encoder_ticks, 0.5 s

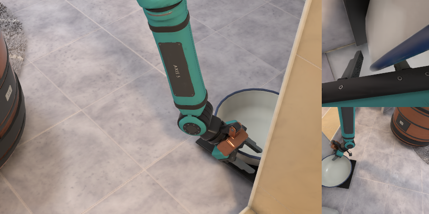R joints -45 75 90 13 -38 16, 746 647 82, 64 46 -62, -37 89 27, 56. Camera 1133 -64 1096, -51 46 -72, 67 74 1
1534,2907,3071,2191,1616,2229,56

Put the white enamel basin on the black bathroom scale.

1534,2823,3186,2183,1587,2239,86
